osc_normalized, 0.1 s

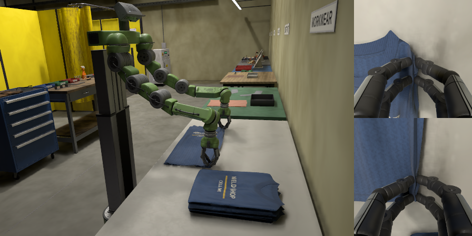R 624 -346 823, -3 0 -100, 100 0 -3, 1, tips 18 -4 147, 18 13 147, -18 12 147, -18 -5 146. L 627 259 824, -3 0 -100, 100 0 -3, 2, tips 18 10 147, 18 -9 147, -18 -7 146, -18 10 147. Base. Camera 849 -1619 1448, -28 92 -28, 96 28 -5

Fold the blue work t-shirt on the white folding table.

[0.009, -0.002, -0.003, -0.001, 0.013, 0.000, 1.00, 0.000, 0.000, 0.000, 0.000, 0.000, 0.000, 0.000, 0.000, 0.000, 0.000, 0.000, 0.000, 0.007, -0.001, -0.003, 0.000, 0.000, 0.000, 1.00, 0.000, 0.000, 0.000, 0.000, 0.000, 0.000, 0.000, 0.000, 0.000, 0.000, 0.000, 0.000, 0.000, 0.000, 0.000]
